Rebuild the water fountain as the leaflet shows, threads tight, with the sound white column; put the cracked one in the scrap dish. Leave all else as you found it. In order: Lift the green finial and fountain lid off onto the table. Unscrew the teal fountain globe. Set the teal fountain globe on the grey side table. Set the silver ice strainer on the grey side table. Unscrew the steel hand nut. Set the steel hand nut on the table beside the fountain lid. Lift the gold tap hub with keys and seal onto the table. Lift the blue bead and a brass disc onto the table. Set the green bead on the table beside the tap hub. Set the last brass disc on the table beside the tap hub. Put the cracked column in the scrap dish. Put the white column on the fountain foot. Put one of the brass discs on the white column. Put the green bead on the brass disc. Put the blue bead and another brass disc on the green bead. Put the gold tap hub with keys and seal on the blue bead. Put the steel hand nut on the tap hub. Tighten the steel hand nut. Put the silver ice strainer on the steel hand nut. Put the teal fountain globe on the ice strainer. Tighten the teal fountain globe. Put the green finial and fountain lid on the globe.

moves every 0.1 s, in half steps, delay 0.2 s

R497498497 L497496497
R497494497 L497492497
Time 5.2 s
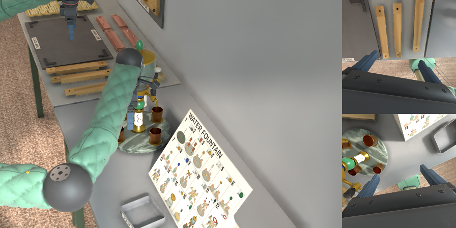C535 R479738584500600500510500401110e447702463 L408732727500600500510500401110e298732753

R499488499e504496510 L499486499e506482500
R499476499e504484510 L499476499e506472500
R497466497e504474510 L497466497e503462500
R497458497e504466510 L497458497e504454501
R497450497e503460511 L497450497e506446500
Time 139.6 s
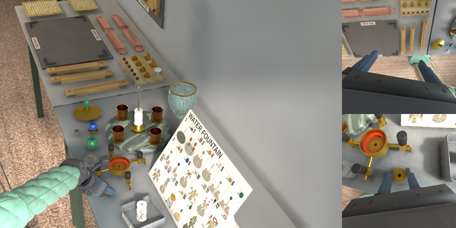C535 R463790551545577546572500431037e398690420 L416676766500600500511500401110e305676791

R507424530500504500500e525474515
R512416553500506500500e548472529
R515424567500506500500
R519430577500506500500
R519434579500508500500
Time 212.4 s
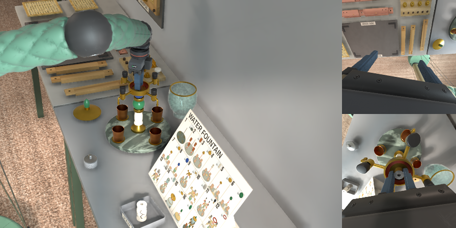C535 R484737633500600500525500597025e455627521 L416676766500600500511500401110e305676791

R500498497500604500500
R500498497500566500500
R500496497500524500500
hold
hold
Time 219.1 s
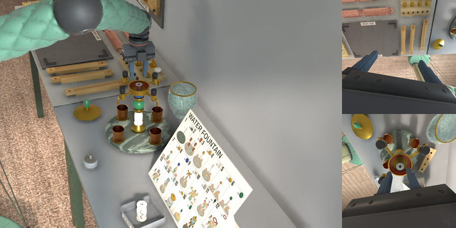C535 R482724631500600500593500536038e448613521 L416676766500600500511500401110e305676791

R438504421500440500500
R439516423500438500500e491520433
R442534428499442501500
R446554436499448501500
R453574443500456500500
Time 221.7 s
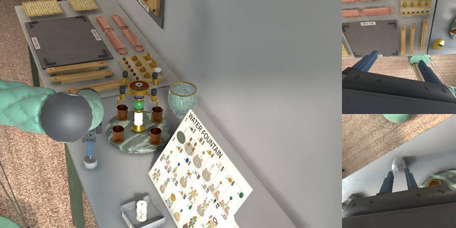C535 R443776583500600500487500599031e448658474 L416676766500600500511500401110e305676791

R499510499e503524500
Re503514506
hold
hold
hold
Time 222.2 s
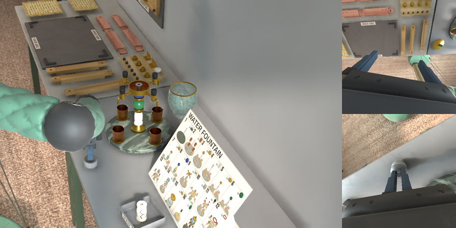C535 R443783583500600500486500599013e449664474 L416675766500600500511500401110e305676791

R497496497
R497484497500498500500
R500468500
R507442507500494500500
R511422514500488500500
R518410524500480500500e500444517
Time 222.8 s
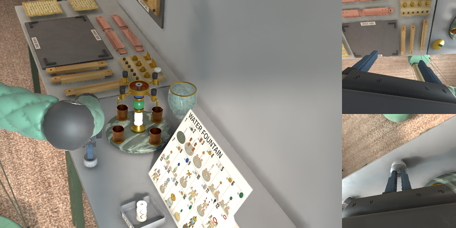C535 R443781583500600500486500599012e448662474 L416676766500600500511500401110e305676791

R524404530500476500500e501440524
R529402536500472500500e501444524
R531406537500472500500e502452528
R529408536500472500500e502456528
R529404536500470500500e502458528
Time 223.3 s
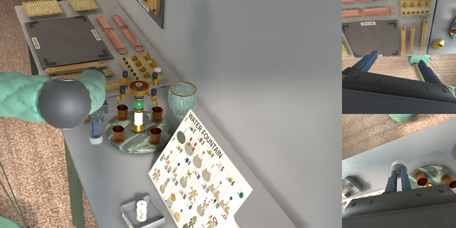C535 R448759590500600500470500595012e447648476 L416676766500600500511500401110e305676791

R529404536500470500500e502462528
R531406537500470500500e502464531
R531406537501470499500e501464530
R532408539501470499500
R537418547500464500500
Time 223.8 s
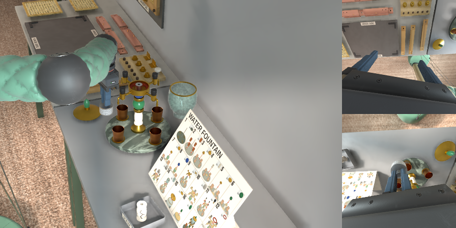C535 R458732601500600500443500582012e446635482 L416676766500600500511500401110e305676791

R546434556500456500500
R554456567500448500500
R561476574500442500500
R561496574501442499500e534526590
R560510573501442499500
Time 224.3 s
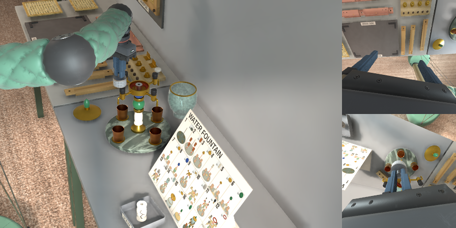C535 R470713615500600500417500555012e449630493 L416676766500600500511500401110e305676791

R543532556501456499500
R528552534501472499500
R514548514501484499500
R501536501
R497516497
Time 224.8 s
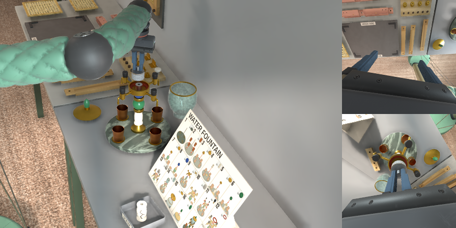C535 R484719632499600500401499515012e456639510 L416676766500600500511500401110e306676791

hold
hold
hold
R497506497
R499516496
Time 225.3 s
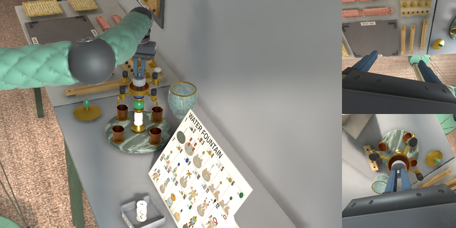C535 R484724633500600500401500512012e457642511 L416676766500600500511500401110e305676791

R499520496
R499518499
R497516497
R497514497
hold
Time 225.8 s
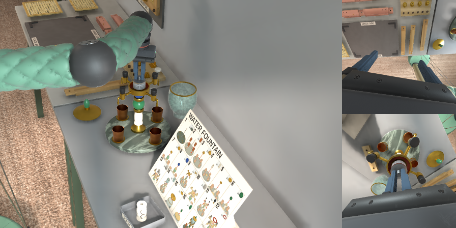C535 R484728633500600500401500512012e458644512 L416676766500600500511500401110e305676791

hold
R499500499500500500519
hold
hold
hold
R497494497
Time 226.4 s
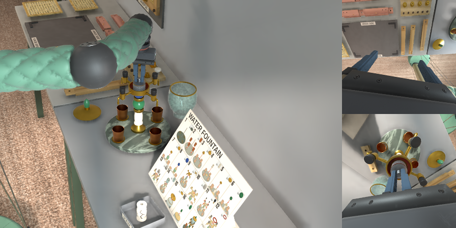C535 R484730633500600500401500512020e458645512 L416676766500600500511500401110e305676791

R497480497
R499464499501498499500e498486513
R511448506500486500500
R525444515497472503500
R542460526497456506500
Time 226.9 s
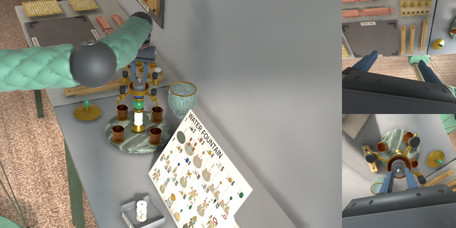C535 R485728633500600500401500511031e458643512 L416676766500600500511500401110e305676791

R557480533498442507493
R562498535498438507500
R562502535497436506500
R557508533497436506500
R557516533497438506500e509538586
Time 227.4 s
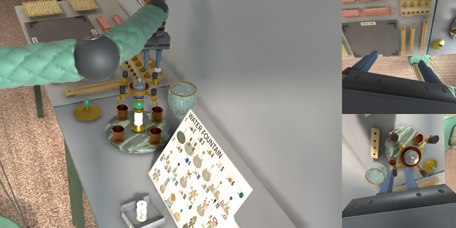C535 R497720641495600497405494469024e460646522 L416676766500600500511500401110e306676791

R559534532497438506500e507544593
R559554532496438504500
R552578528494446503500
R544592522496456501500
R535596516496464501500
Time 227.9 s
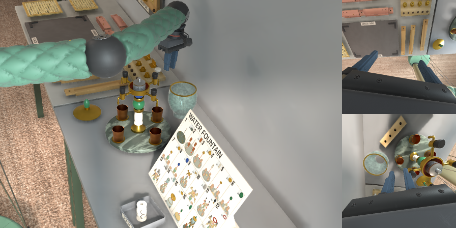C535 R514727650492599490438488423024e462655541 L416676766500600500511500401110e305676791

R528588512497470500500
R517568509499480499500
R507544502499490499500
R500518500
R499504499501500499500
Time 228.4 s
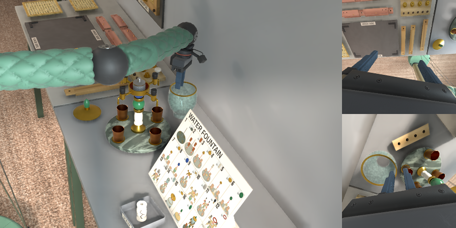C535 R523749655494599485464483408024e462670555 L416676766500600500511500401110e305676791

hold
hold
R499506496
R499516496
R499530496
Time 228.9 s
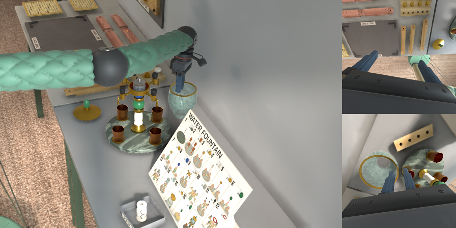C535 R523754655495599485466484407024e462672556 L416676766500600500511500401110e305676791

R497540497
R497534497
R497522497
hold
hold
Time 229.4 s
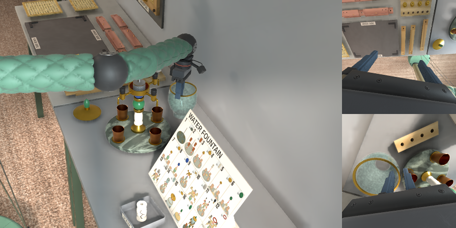C535 R524762655495599484466484407024e462676557 L416676766500600500511500401110e305676791

R499496496
R497498497500500500476
hold
hold
hold
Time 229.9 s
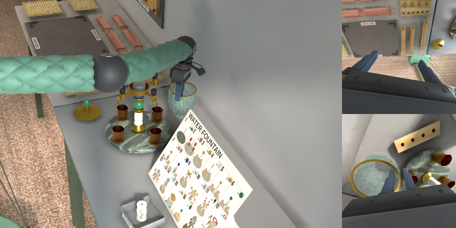C535 R523764655495599484466484407024e462677557 L416676766500600500511500401110e305676791

hold
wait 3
R499482496
R499464496
R494434494500496500500
R489410491500490500500
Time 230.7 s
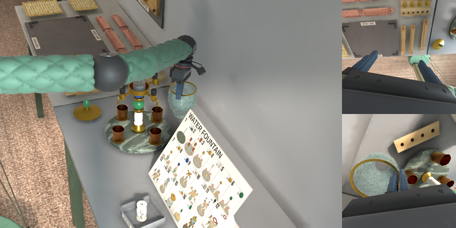C535 R523763655494599484466483407005e462677557 L416676766500600500511500401110e305676791

R487392487501486499500e499446493
R485390484503482500500e499444493
R483386480501480501500
R483390480500480500500
R483390480500478500500
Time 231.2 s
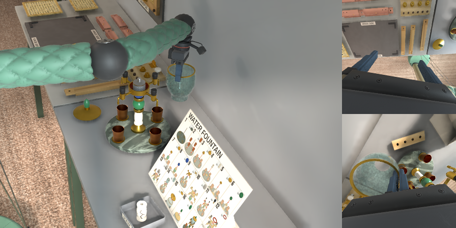C535 R521738652496599484478484404005e462663551 L416676766500600500511500401110e305676791

R483392480500478500500
R479390478500474500500
R475394474500470500500
R469398466500462500500
R464410460500454500500
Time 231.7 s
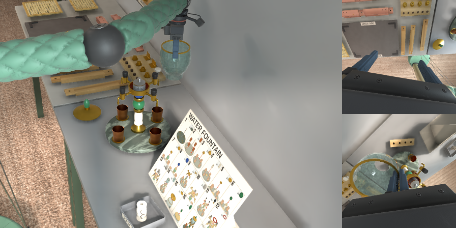C535 R517713648500599483496483401005e461647542 L416676766500600500511500401110e305676791

R458436454501446501500e494472456
R457458450501440501500e494482448
R456478448500440500500e495496443
R453490448500438500500e497504442
R453502451500438500500
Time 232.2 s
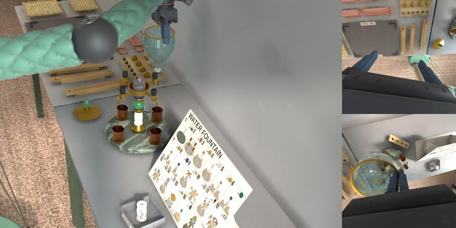C535 R506692636508599485546483413005e458635526 L416676766500600500511500401110e305676791

R454518453501442501500
R468544467501460501500
R483562483500478500500
R493558493499492501500
R496538499
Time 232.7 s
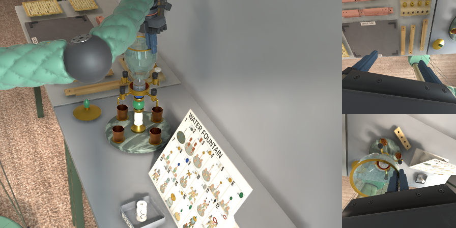C535 R496698625514599491581483443005e456638508 L416675766500600500511500401110e305676791

R496516499
hold
hold
hold
R500504497
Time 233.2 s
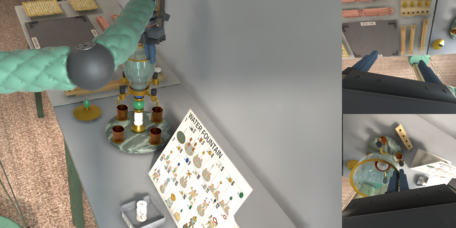C535 R495706625514599490582483445005e457643507 L416676766500600500511500401110e305676791

R501510499
R499510499
R496504499
R496500499
hold
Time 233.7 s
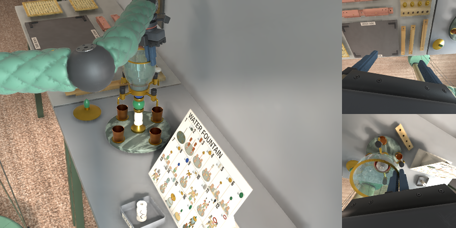C535 R496708625514599491582483445005e457644507 L416676766500600500511500401110e305676791

hold
hold
R489500491500522500500e501496513
R480500483500550500500
R468500475501578501500
R458500474501596501500
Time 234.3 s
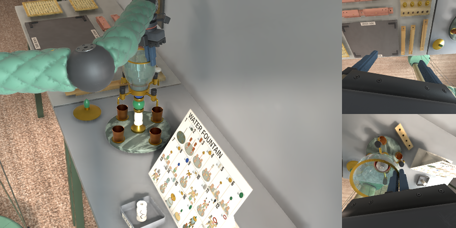C535 R495708624513599490578483440005e457644507 L416676766500600500511500401110e305676791

R452500479500604500500e500494506
R448500489500608500500e500492508
R446500499500610500500e501494513
R448500509501608499500e501496513
R452500519501608499500e501494516
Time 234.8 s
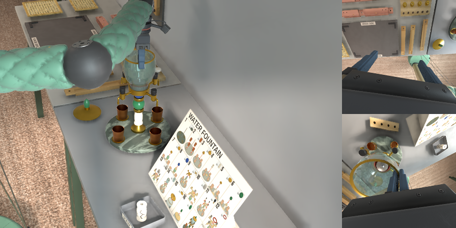C535 R485708619501599483506483402005e456640505 L416675766500600500511500401110e305676791

R457500528500610500500e503492520
R463500536501614499500e502490523
R471500542501614499500e502490525
R482500548500614500500e501486530
R492500549500612500500e500480531
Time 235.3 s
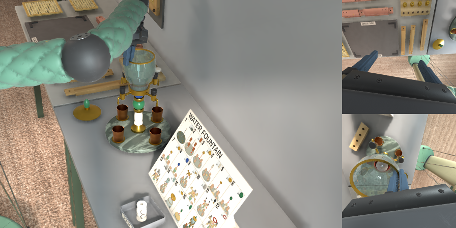C535 R474709624487599489426483434005e455637507 L416675766500600500511500401110e305676791

R504500550501614499500e498476533
R513500548501614499500e497472537
R523500541501612499500
R532500536500612500500
R539500529500616500500
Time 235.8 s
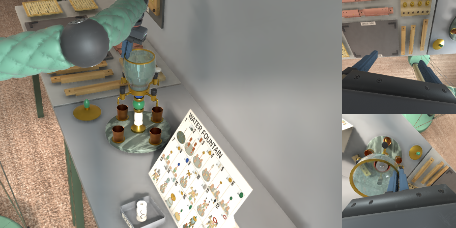C535 R472709639484599507410483541005e454629513 L416676766500600500511500401110e305676791

R545500520499616499500e485452545
R548500509499612499500e482446548
R551500498499614499500e479444551
R548500487499614499500e477444551
R547500477500614500500e474444553
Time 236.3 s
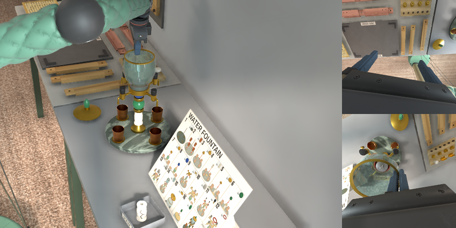C535 R481709646496599517479483596005e450617520 L416676766500600500511500401110e306676791

R540500467499614501500e471444556
R535500458497614500500e468446559
R522500459497596500500e472458555
R513500465497576500519
R503500477497544500500
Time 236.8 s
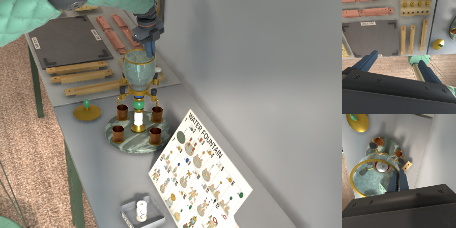C535 R495709641513599511579483559005e441600529 L416676766500600500511500401110e306676791

hold
R499498496499504499500
hold
R490490510500468500500
R480478528500422500500
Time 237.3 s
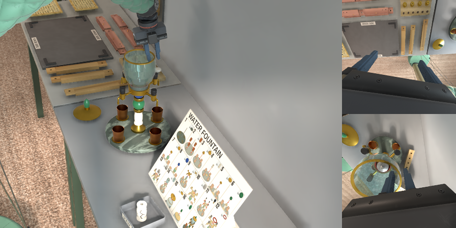C535 R497709637516599505595483527024e437593534 L416676766500600500511500401110e306676791

R470468535500394500500
R463464531500390500500
R454468519499390501500
R448474503496388501500e533560476
R452482482493388501500e529554478
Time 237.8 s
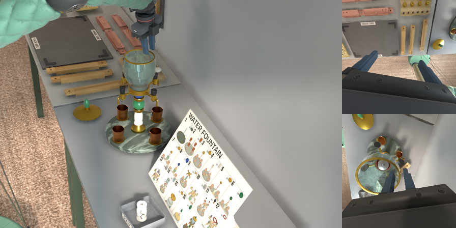C535 R492704644509599513557484581024e443603525 L416676766500600500511500401110e306676791

R461490468490388498540e526552481
R477496459489388497540e523550483
R488496456489388494540e520544489
R502496462492390494525e518542493
R509496472493390493500e518540499
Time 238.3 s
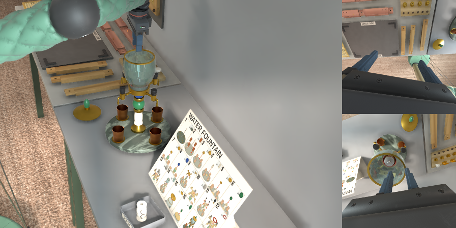C535 R481700640497600508458491590043e448615516 L416676766500600500511500401110e305676791

R513498479496386493500e518542502
R510494487497388494500e517540503
R504496493500388497500e518544505
R500496497501388499500e517542506
R500498497500388500500
